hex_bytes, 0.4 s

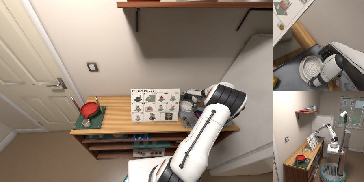R 509 706 637, 0 100 1, -37 -1 93, 118, tips 21 -3 177, 30 136 178, 6 136 178, -17 137 173, -39 138 151. Base. Camera 775, 0 65 76, 100 0 0

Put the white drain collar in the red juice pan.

8008008008008008000007FE77F7F382D88C7F582989180482143746587A3CD56E800800800
